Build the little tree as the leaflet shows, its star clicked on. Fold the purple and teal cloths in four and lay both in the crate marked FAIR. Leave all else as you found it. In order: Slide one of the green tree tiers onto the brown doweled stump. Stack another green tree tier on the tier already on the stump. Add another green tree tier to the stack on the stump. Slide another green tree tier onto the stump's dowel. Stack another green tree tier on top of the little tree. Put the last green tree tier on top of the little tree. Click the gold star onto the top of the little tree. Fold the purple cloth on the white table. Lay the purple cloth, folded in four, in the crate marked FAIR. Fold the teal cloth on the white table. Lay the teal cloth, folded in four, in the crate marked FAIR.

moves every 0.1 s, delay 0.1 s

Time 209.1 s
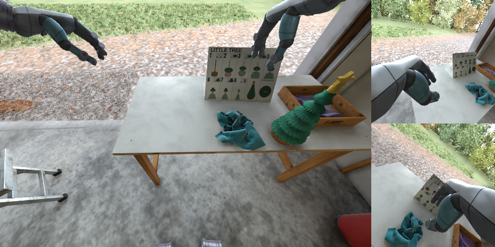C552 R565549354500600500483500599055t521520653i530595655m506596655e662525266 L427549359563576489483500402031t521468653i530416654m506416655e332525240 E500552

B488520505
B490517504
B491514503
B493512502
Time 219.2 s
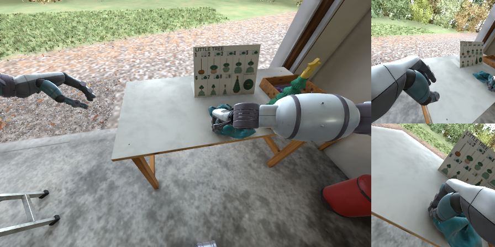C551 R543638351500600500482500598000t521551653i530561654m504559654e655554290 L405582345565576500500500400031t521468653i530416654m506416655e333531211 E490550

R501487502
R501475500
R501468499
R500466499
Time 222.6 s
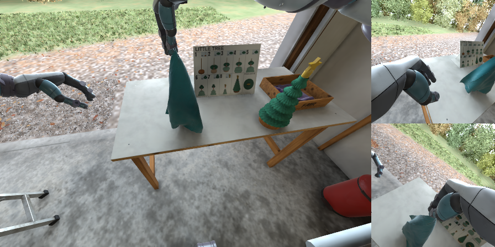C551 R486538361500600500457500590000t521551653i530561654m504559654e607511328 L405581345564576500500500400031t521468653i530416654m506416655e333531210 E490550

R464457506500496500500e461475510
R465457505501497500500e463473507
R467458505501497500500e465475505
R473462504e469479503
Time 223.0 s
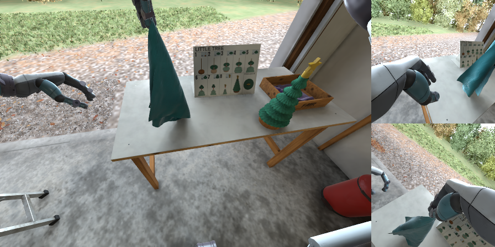C551 R470519364500600500452500588000t520551653i530561654m504559654e592501332 L405582345564576500500500400031t521468653i530416654m506416655e333531211 E490550

R480466504500498501500e475482501
R487471502500498501500e483484499
R493477502
R497484500
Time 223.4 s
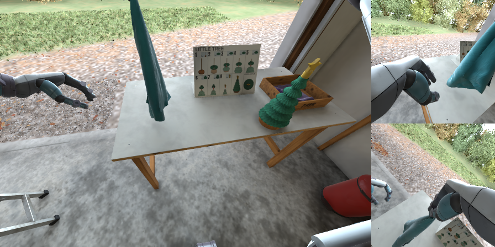C551 R464508365500600500450500587000t520551653i530561654m504559654e584495332 L405582345564576500500500400031t521468653i530416654m506416655e333531211 E490550

R499489500
hold
R500498501
hold
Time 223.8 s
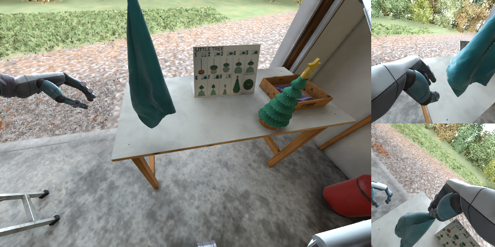C551 R463504366500600500450500587000t520551653i530561654m504559654e583494332 L405582345564576500500500400031t521468653i530416654m506416655e333531211 E490550

hold
hold
hold
hold
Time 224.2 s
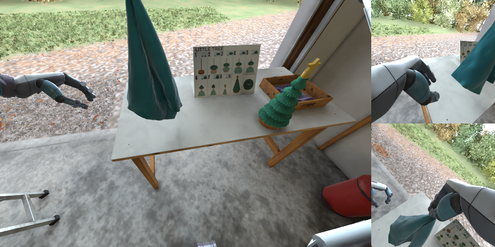C551 R463504366500600500450500587000t520551653i530561654m504559654e583494332 L405582345564576500500500400031t521468653i530416654m506416655e333531211 E490550

hold
hold
hold
hold
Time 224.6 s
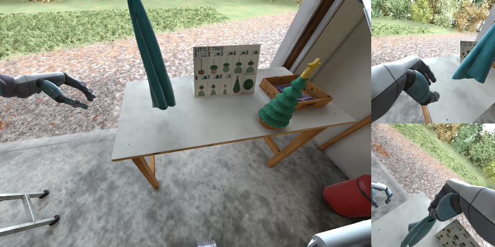C551 R463504366500600500450500587000t520551653i530561654m504559654e583494332 L405582345564576500500500400031t521468653i530416654m506416655e333531211 E490550

hold
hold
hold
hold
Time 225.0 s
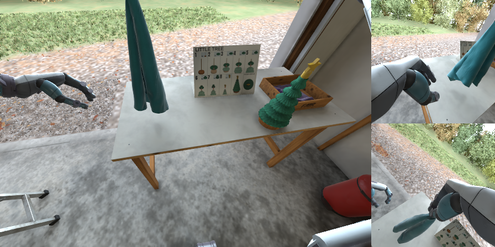C551 R463504366500600500450500587000t520551653i530561654m504559654e583494332 L405582345564576500500500400031t521468653i530416654m506416655e333531211 E490550

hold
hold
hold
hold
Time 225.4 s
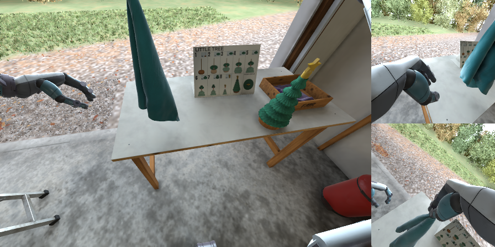C551 R463504366500600500450500587000t520551653i530561654m504559654e583494332 L405582345564576500500500400031t521468653i530416654m506416655e333531211 E490550

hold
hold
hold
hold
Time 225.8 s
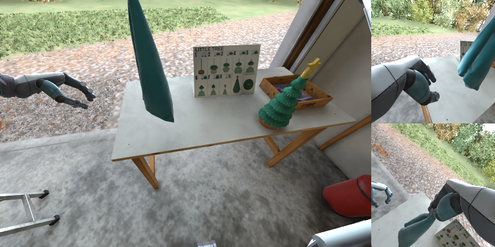C551 R463504366500600500450500587000t520551653i530561654m504559654e583494332 L405582345564576500500500400031t521468653i530416654m506416655e333531211 E490550

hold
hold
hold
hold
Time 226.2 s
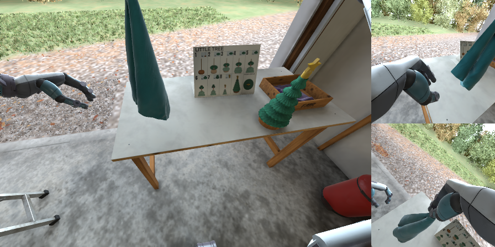C551 R463504366500600500450500587000t520551653i530561654m504559654e583494332 L405582345564576500500500400031t521468653i530416654m506416655e333531211 E490550

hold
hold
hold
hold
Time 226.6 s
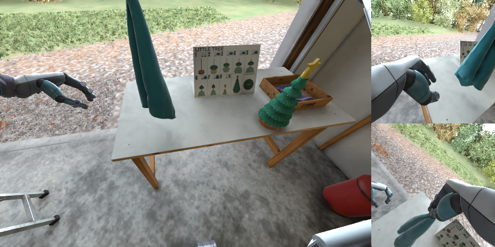C551 R463504366500600500450500587000t520551653i530561654m504559654e583494332 L405582345564576500500500400031t521468653i530416654m506416655e333531211 E490550

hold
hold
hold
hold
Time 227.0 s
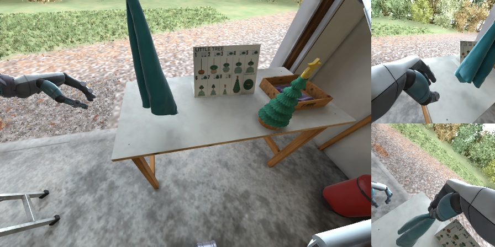C551 R463504366500600500450500587000t520551653i530561654m504559654e583494332 L405582345564576500500500400031t521468653i530416654m506416655e333531211 E490550

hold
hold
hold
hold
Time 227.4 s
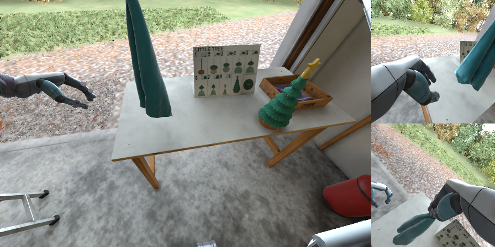C551 R463504366500600500450500587000t520551653i530561654m504559654e583494332 L405582345564576500500500400031t521468653i530416654m506416655e333531211 E490550

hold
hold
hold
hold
